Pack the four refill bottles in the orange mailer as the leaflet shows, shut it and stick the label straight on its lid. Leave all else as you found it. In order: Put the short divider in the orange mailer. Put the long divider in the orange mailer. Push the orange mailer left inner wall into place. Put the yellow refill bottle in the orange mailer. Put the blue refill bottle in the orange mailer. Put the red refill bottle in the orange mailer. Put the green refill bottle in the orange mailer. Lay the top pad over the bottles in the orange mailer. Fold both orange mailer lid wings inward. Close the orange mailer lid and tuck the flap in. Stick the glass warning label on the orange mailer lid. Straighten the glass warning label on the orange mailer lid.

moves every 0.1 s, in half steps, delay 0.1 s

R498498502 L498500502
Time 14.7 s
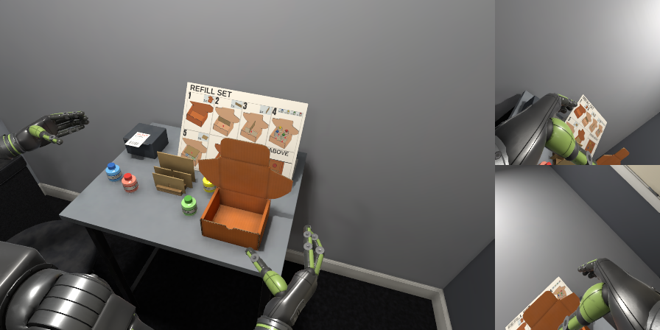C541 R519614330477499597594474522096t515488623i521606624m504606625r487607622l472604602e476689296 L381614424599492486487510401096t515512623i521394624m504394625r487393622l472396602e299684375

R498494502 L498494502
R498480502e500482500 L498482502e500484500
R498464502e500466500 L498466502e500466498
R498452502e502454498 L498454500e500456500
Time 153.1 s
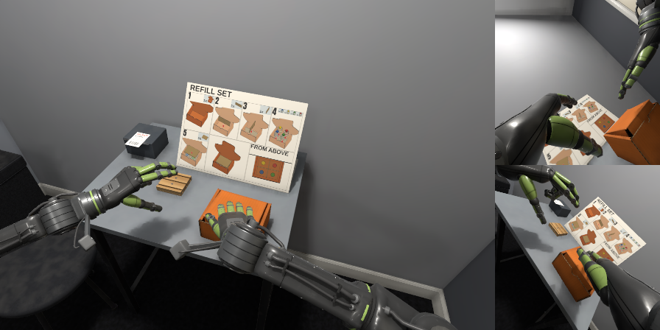C541 R494643346499599510490490599030t556604574i527643597m504654602r483645597l460623585e564611282 L450631380568557545452582469096t525504625i524392623m506391625r490460573l477461568e338641322

R500500498 L498498500t493498500i500508502m500506500r500500495l502500495
R502520498502500498500 L493502509500496498500t495487500i500512501m500512500
R504542499502498498500 L485506522500492498500i500514501m500512500
R504556499 L478508529500490498500t499490500i500511500m500512500
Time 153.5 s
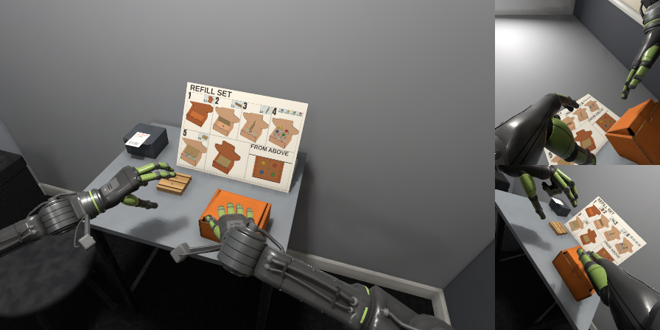C541 R494646346500599511490489599030t556604574i527643597m504654602r483645597l460623585e564612282 L449632382568557547453582468084t515501625i524403626m506401625r490460567l479461560e338641321

R504556499500498500500e502524488 L473508535502490498500t500490500i500511500m500512500
R502550498e501520490 L470512540502488500500t500487500i500511500m500512500
R501538496e501518492 L468514546502486500500t500488500i500511500m500512500
R499528496 L465514548502486498500t500490500i500511500m500512500
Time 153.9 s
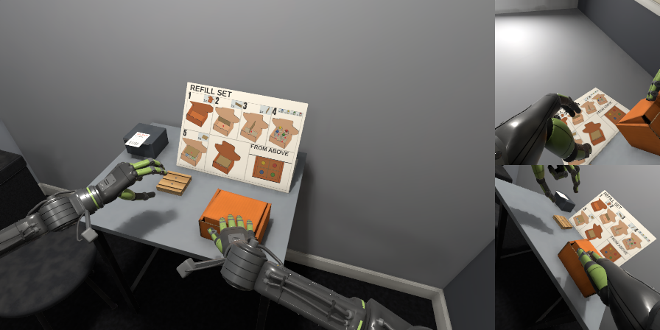C541 R495657346500599511488489599030t556604574i527643597m504654601r483645597l460623585e565617279 L443635391564556553456583465056t515487625i524417626m506416625r490460566l479461560e338643320

R499522496m500499501 L465514550502484498500t500491500i500512500m500512500
R501512496500500500500 L465516550502484498500t500491500i500512500m500512500
R502502498 L465516550502484498500t500496500i500506500m500505500
R508482503500496500500m500497503 L465514550502484498500t500496500i500504500m500505500
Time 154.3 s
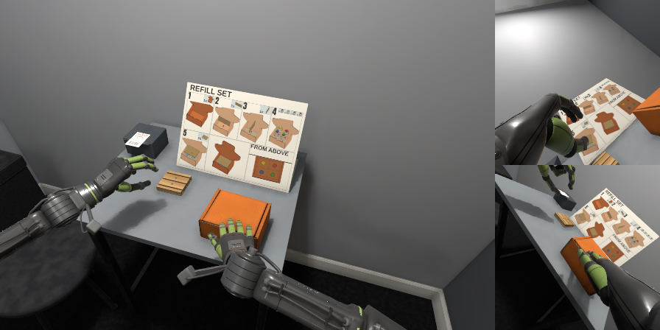C541 R495661346500599512488488599031t556604574i527643597m504656599r483645597l460623585e565620278 L435638402559554560462584462030t515476625i524431626m506430626r490460566l479461560e339647318

R519462509500490500500m500496504 L465514550502486498500t500497499i500503499m500502499l500500499
R540466517504480503500m500498502 L465514550502486498500t501492498i500505499m500505499r500499498l500500498
R559484524505470505500m500501500 L465512548502484498500t500498500i500501500m500501500r500499500l500500499
R569496527507466505500 L465514548502484498500i500499500
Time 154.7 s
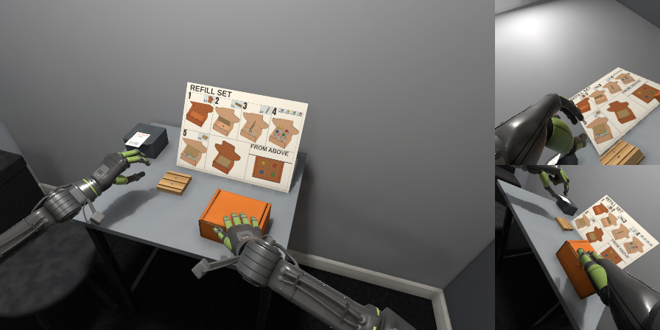C541 R501656349498599513478487597029t556604574i527643597m504652603r483645597l460623585e567616274 L427642414553553567467585459021t515471624i524436625m506434625r490460565l478461559e342650318

R571496530509464505500 L465514550502484500500r500500501l500500501
R571498530509464505500m500501499 L465514550502484500500t500501500
R573498530508464503500m500502498 L465514550502484498500
R571498530508464503500 L465514550502484498500
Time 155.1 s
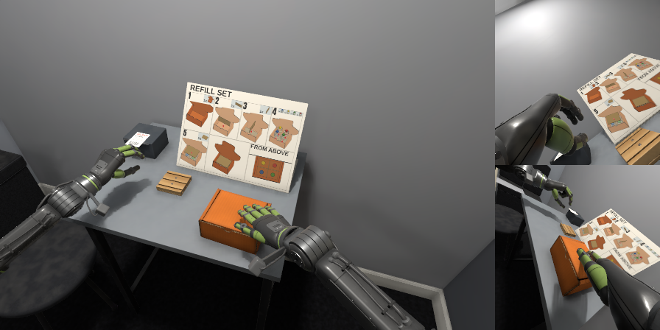C541 R516656355490598516454481587030t556604574i527643597m504654602r483645597l460623585e572614263 L419646425545552573472586456023t515472624i524434625m506434625r490460566l478461560e347654319

R571498530509464505500 L465514550502486498500
R569500529509464505500 L465514550502486498500
R567498529508464503500 L465512550502484498500
R557498524508468503500 L465514548502484498500
